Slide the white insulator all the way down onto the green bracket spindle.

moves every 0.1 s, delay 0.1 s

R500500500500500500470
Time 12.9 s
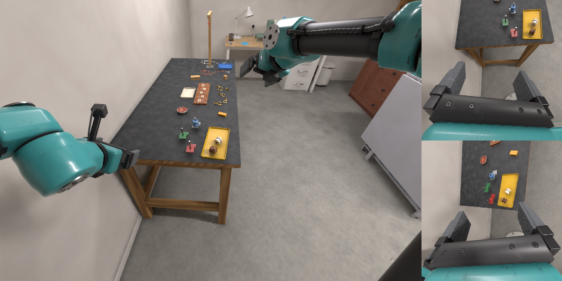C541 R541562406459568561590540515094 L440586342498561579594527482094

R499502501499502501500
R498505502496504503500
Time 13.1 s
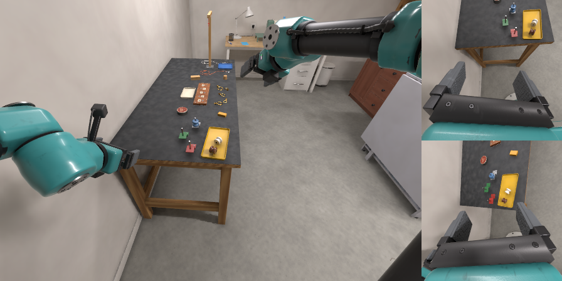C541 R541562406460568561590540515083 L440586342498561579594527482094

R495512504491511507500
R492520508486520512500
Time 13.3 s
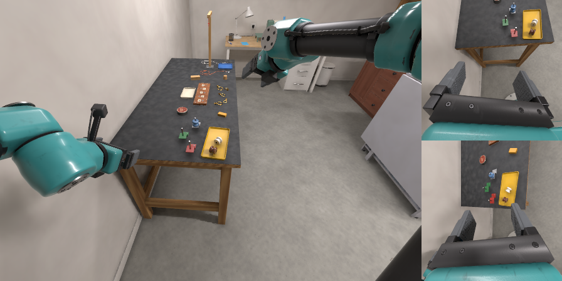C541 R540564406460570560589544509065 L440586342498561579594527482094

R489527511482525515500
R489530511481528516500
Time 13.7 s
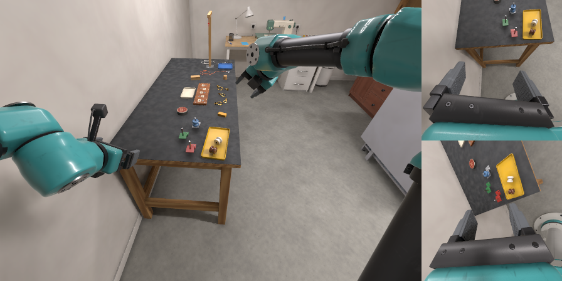C541 R535578411467578553568559456064 L440586342498561579594527482094

R488530512482532515500
R489530511483533514500
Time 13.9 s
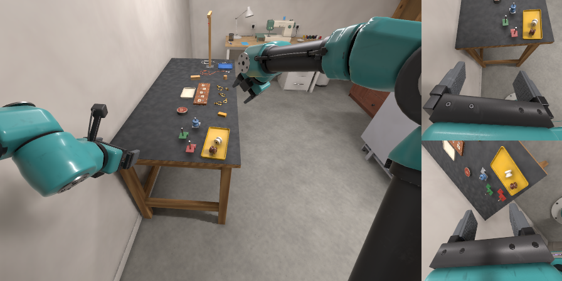C541 R532584414471582550547558433064 L440586342498561579594527482094

R488529511483534513500
R488529511484534513500
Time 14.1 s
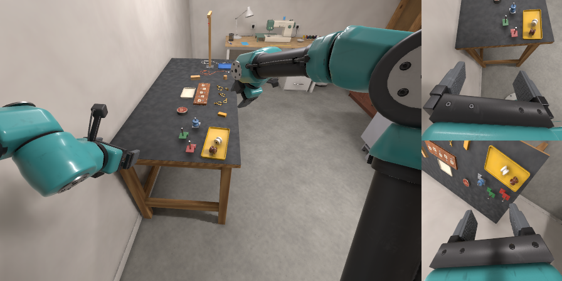C541 R530589416474584547528553420064 L440586342498561579594527482094

R488529511485534512500
R488530511486535511500
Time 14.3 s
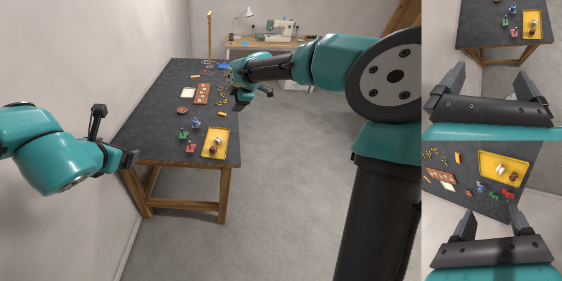C541 R527597419478588542494542409064 L440586342498561579594527482094

R488530511486536510500
R489530511487536510500
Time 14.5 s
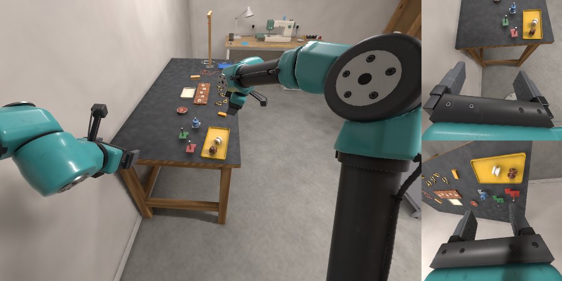C541 R524604421482591538466530411064 L440586342498561579594527482094

R488529512488536509500
R488529511489537508500
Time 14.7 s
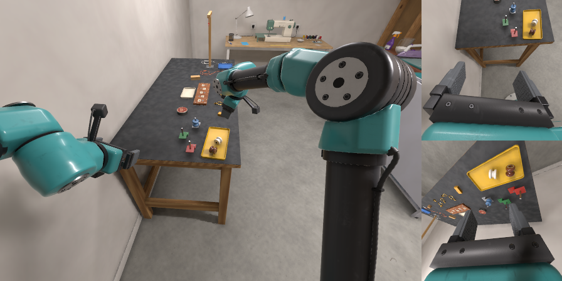C541 R522611424486593533441519421064 L440586342498561579594527482094

R488530511490538507500
R489530511490538506500
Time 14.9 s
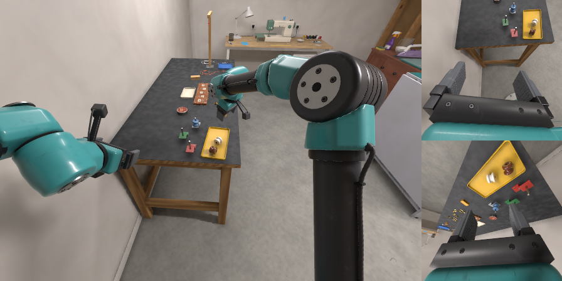C541 R520615426489595531425512435064 L440586342498561579594527482094

R488530511491538505500
R489529511492539504500
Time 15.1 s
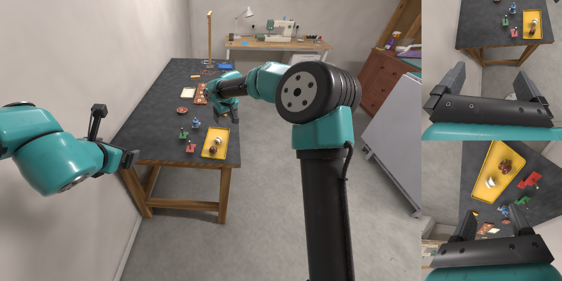C541 R517622428493596526409505459064 L440586342498561579594527482094

R489530511493539504500
R490531511493539503500
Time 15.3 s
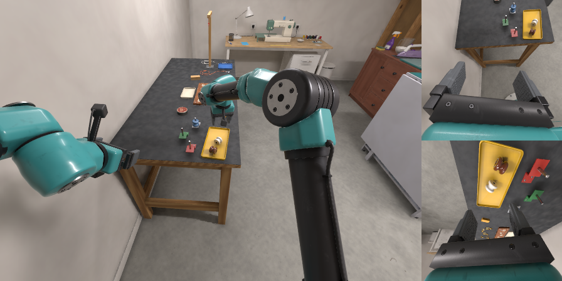C541 R514630431498598520400499495064 L440586342498561579594527482094

R492531510494539502500
R494531510495539501500
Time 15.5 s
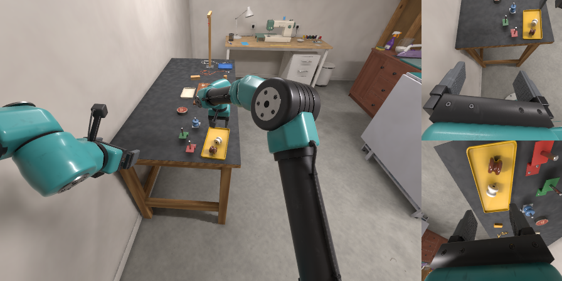C541 R513637433502599515403498525064 L440586342498561579594527482094

R496530509497532500500
R497532508498522500500
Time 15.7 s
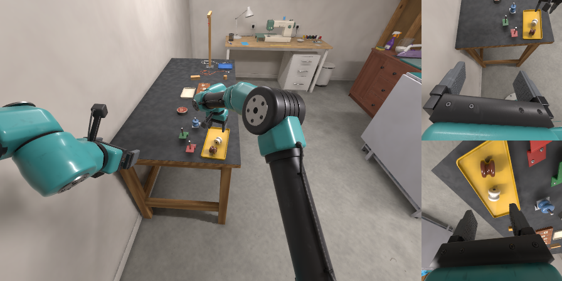C541 R512642435505599512410499544064 L440586342498561579594527482094

R499526506499513500500
R501516504
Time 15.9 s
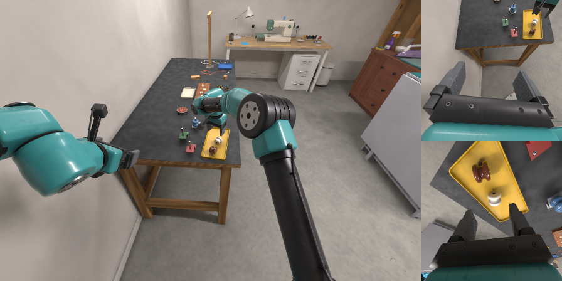C541 R511650437507599510418500558064 L440586342498561579594527482094

R501506502
R501502501
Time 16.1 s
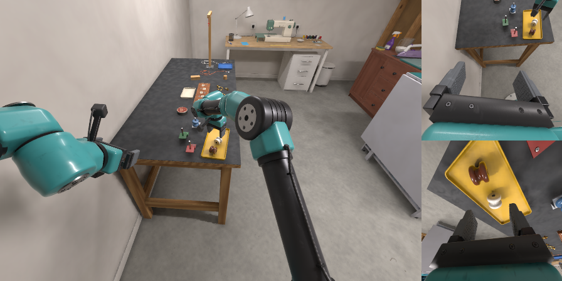C541 R511652437507599510419500558064 L440586342498561579594527482094

R500500500500500500500
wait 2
R500505501501500499500
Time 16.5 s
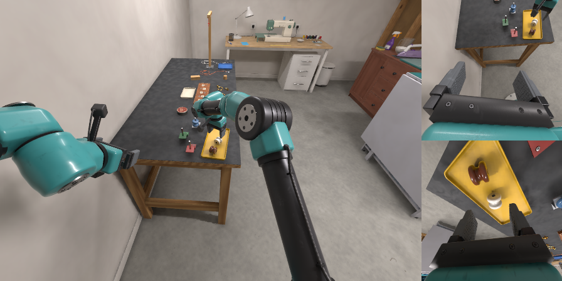C541 R512652437507599510419500558064 L440586342498561579594527482094

R501511503502500499500
R502520505503500498500
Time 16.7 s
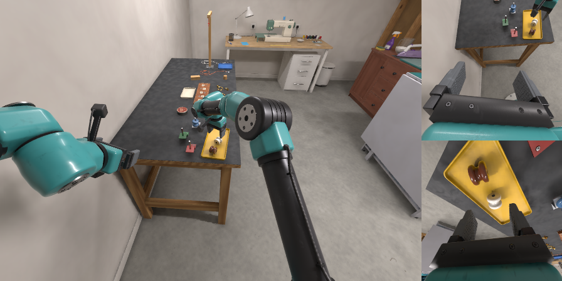C541 R511653437508599510419500558064 L440586342498561579594527482094

R502527506505499497500
R502531506505499496500
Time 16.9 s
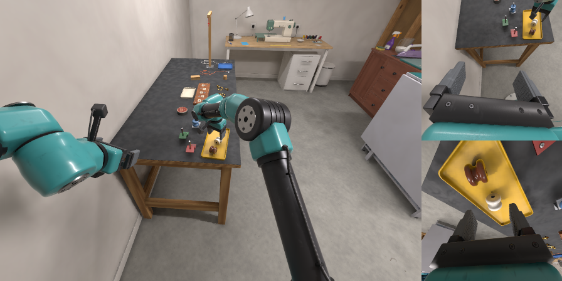C541 R512659439510599513419500558064 L440586342498561579594527482094

R503528507505500497500
R503526506503500498500
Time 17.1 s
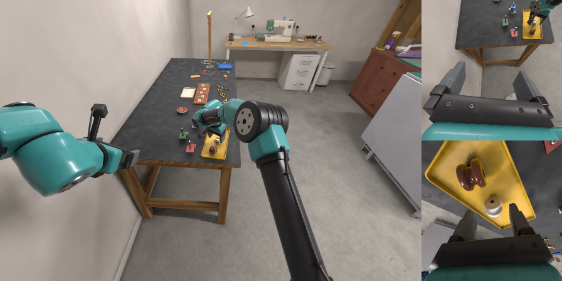C541 R513665440512598517418500558064 L440586342498561579594527482094

R503520505502500499500
R501513503
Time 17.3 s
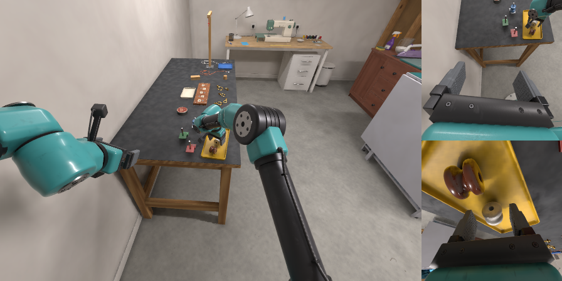C541 R513670441514597519418500558064 L440586342498561579594527482094

R501506501
hold
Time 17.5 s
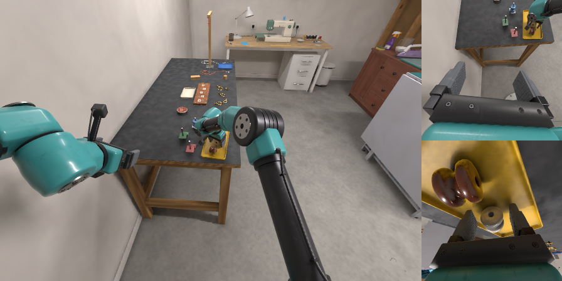C541 R514673442514597520418500558064 L440586342498561579594527482094

hold
R500500500500500500460
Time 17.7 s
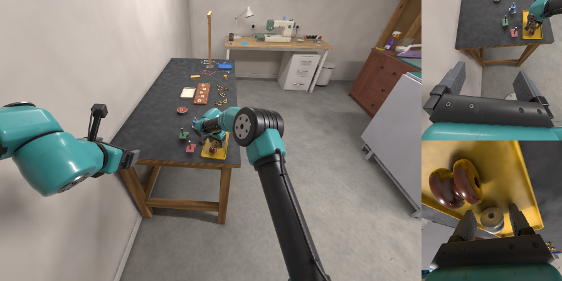C541 R514673442514597520418500558064 L440586342498561579594527482094

R500500500500500500460
R500500500500500500460
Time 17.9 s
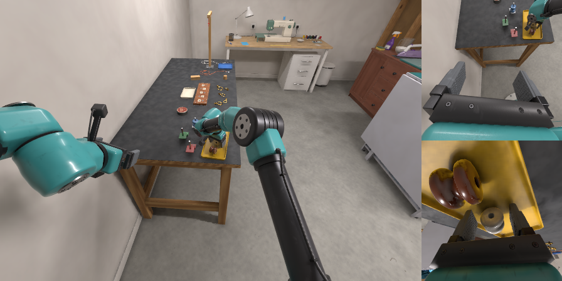C541 R514673442514597520418500558064 L440586342498561579594527482094

R500500500500500500460
R500500500500500500460
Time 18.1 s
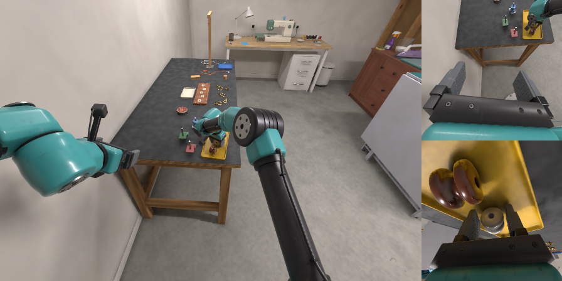C541 R514673442514597520418500558046 L440586342498561579594527482094

R500500500500500500461
hold
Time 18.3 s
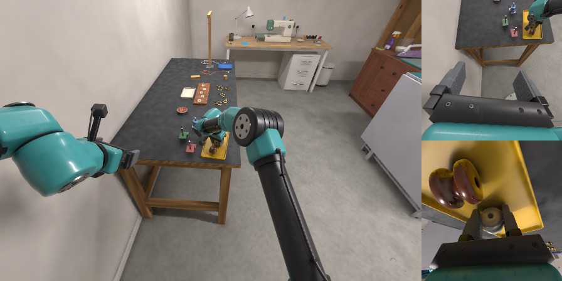C541 R514673442514597520418500558039 L440586342498561579594527482094

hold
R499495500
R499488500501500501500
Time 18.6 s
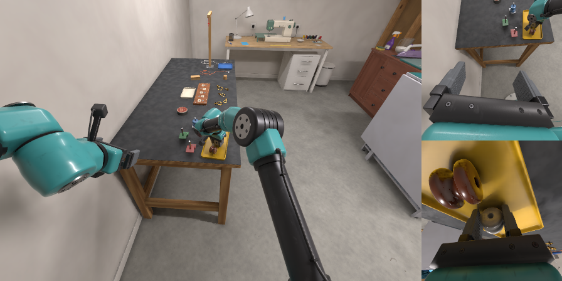C541 R514673442514597519418500558039 L440586342498561579594527482094

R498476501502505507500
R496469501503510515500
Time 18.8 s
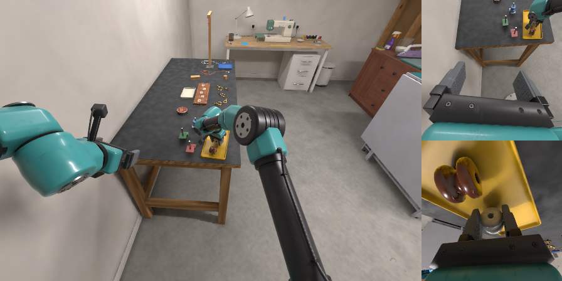C541 R513669442512597520419498559039 L440586342498561579594527482094

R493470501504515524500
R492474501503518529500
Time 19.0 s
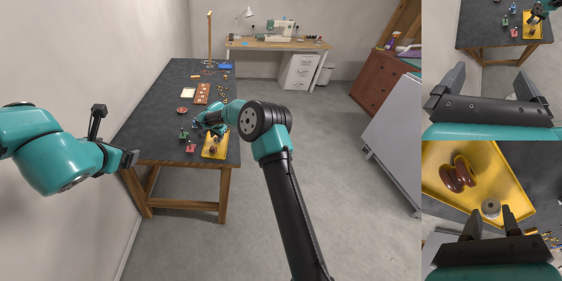C541 R512661442496597524430480568040 L440586342498561579594527482094

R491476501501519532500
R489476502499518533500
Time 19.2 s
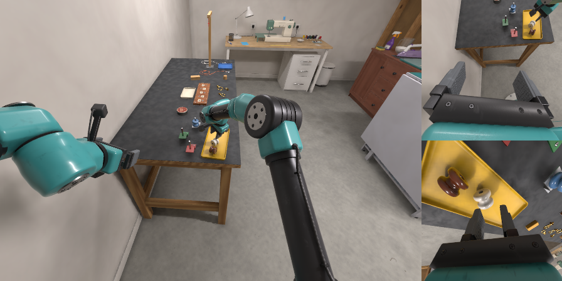C541 R509655442476593527447465577024 L440586342498561579594527482094

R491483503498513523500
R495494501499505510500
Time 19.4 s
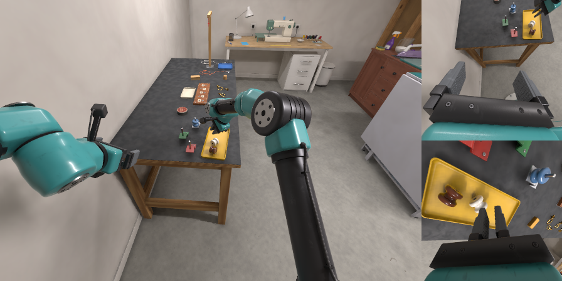C541 R507651443462588529463457582006 L440586342498561579594527482094

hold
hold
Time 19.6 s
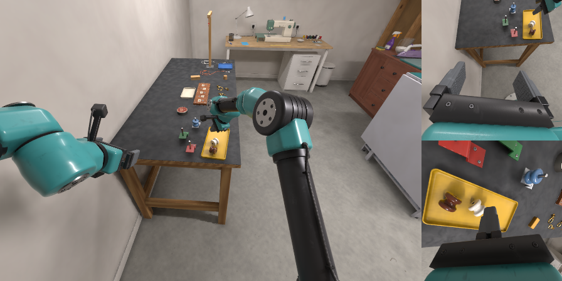C541 R507651443461587529465456583000 L440586342498561579594527482094

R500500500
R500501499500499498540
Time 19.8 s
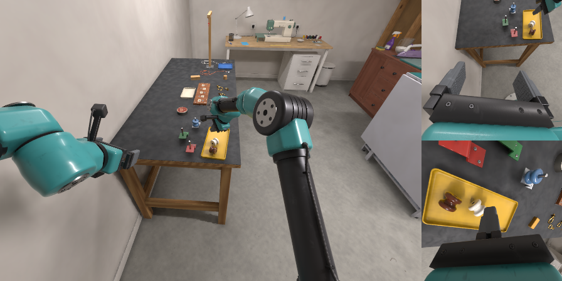C541 R507651443460587529465456583000 L440586342498561579594527482094

R499502497499497494540
R498505494497493486540
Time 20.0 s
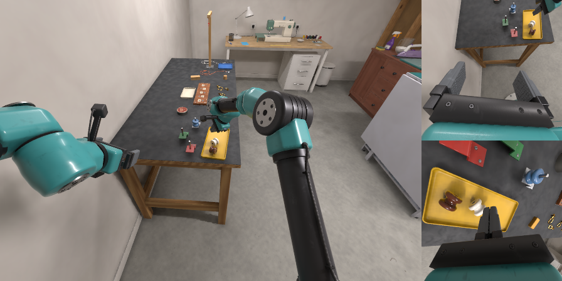C541 R507652442463589528461458582009 L440586342498561579594527482094

R497508490495488475540
R496510488493484470540
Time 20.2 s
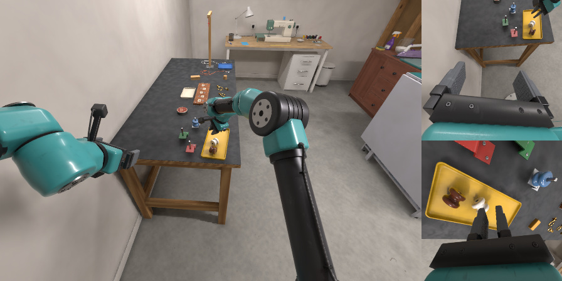C541 R506653440478595522447470579027 L440586342498561579594527482094

R496509488491484472500
R498507491492488478500
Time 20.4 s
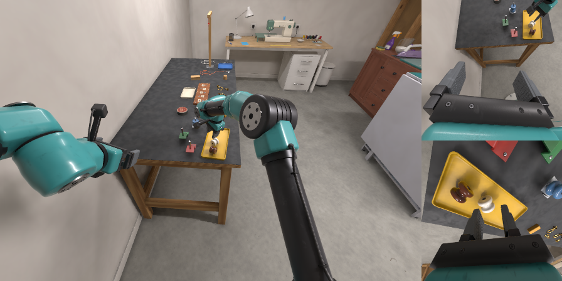C541 R506655438492598516436483575041 L440586342498561579594527482094

R499503494495493487500
R500502497497497494500
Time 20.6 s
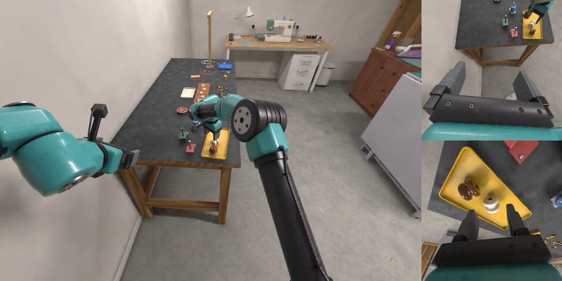C541 R505656436506599510428498569058 L440586342498561579594527482094

hold
R499501500500499499500
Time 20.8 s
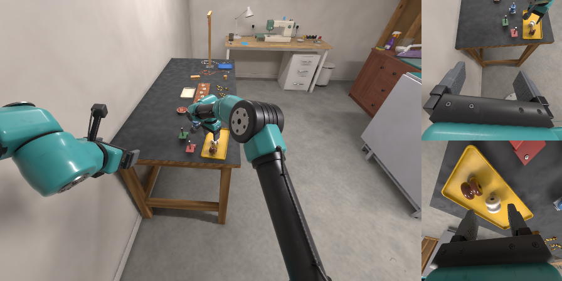C541 R505656436508599508427500569058 L440586342498561579594527482094

hold
hold
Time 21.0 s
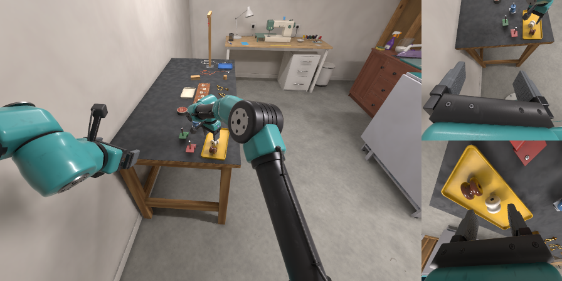C541 R505656436508599509427500568058 L440586342498561579594527482094

hold
R501506501501500499492
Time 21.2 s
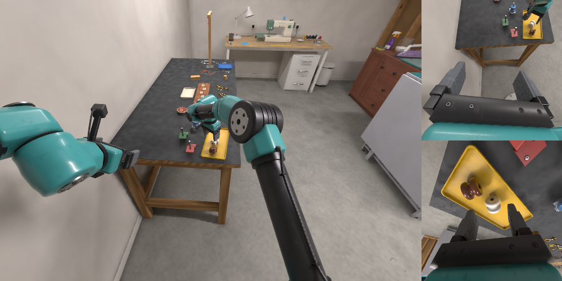C541 R505656436508599509427500568058 L440586342498561579594527482094

R503514503502501498500
R504523505504501496500
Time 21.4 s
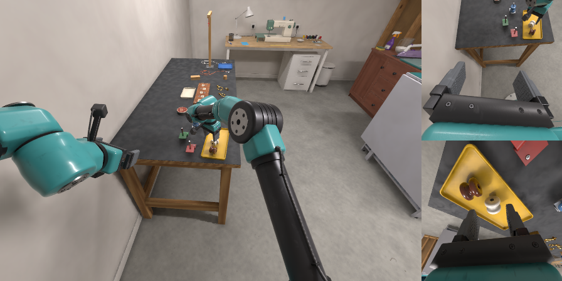C541 R506659437510599510427500569050 L440586342498561579594527482094

R505529507506500495500
R505529506505500496500
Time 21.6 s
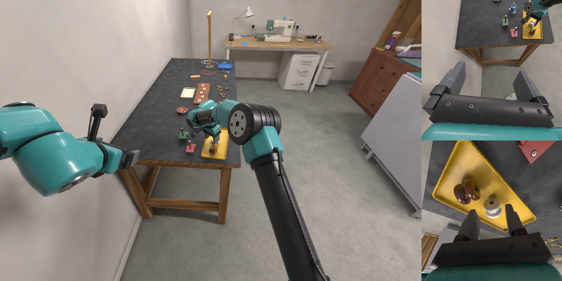C541 R507665438514598515427500569050 L440586342498561579594527482094

R505524505503501497500
R504516503
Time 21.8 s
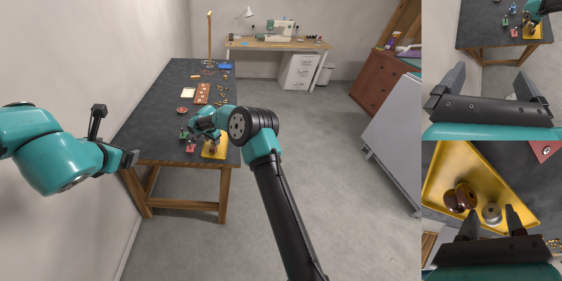C541 R508671439516597517428500569050 L440586342498561579594527482094

R502508501
R500502501
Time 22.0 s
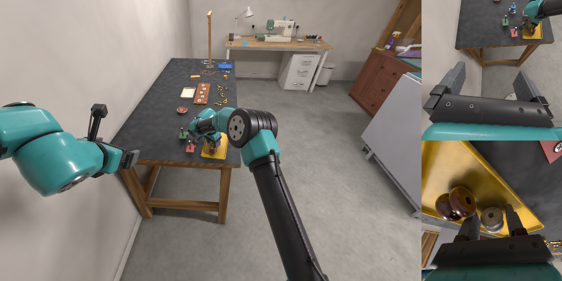C541 R508673440517597517428500569050 L440586342498561579594527482094

hold
R500500500
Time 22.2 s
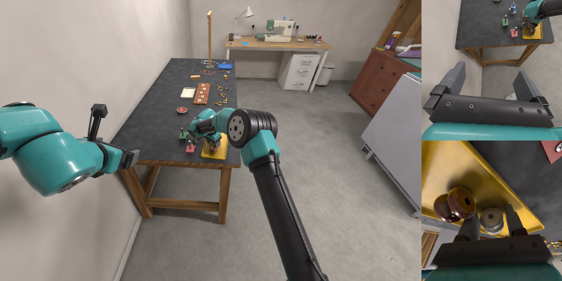C541 R508673440517597517428500569050 L440586342498561579594527482094

R500500500501500500460
R500500500501500500460
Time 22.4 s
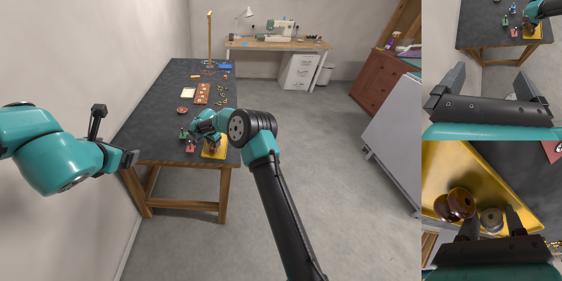C541 R508673440517597518428500569047 L440586342498561579594527482094

R500500500500500500460
R500500500500500500460
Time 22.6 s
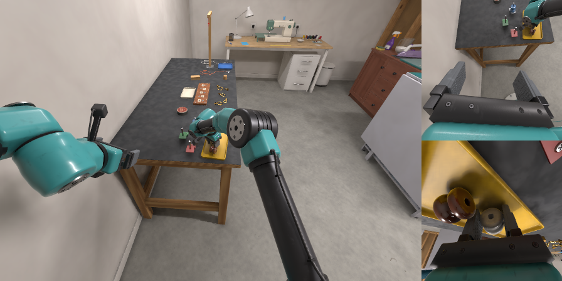C541 R508673440517597518428500569039 L440586342498561579594527482094

hold
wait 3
R500494500
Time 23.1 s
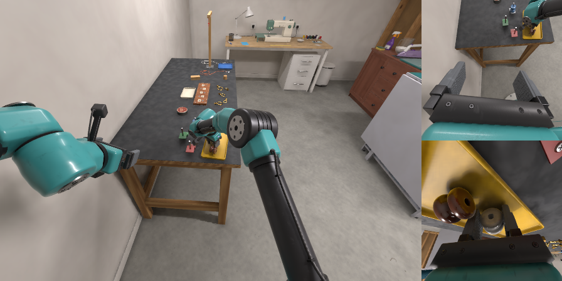C541 R508673440517597518428500569039 L440586342498561579594527482094

R499487500500501501500
R497476501502505510500
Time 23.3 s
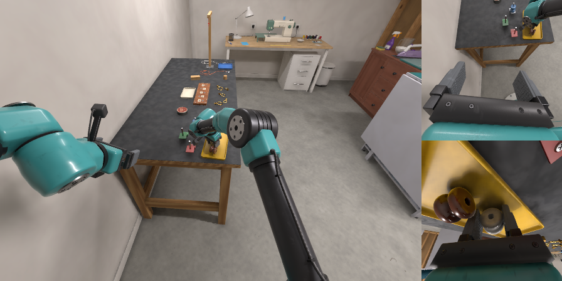C541 R508672440517597518428500569039 L440586342498561579594527482094

R495469501504510519500
R494467502505516528500
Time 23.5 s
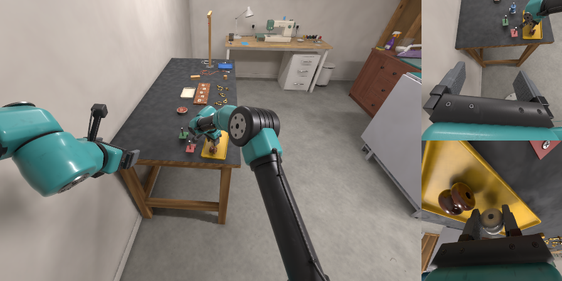C541 R508668440511598518430495572039 L440587342498561579594527482094

R492472502504519533500
R492475503501518534500
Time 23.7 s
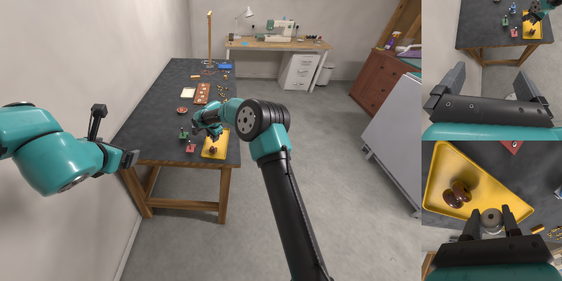C541 R506659440489597523446474580039 L440586342498561579594527482094

R491476503499516534500
R489479504497515533500
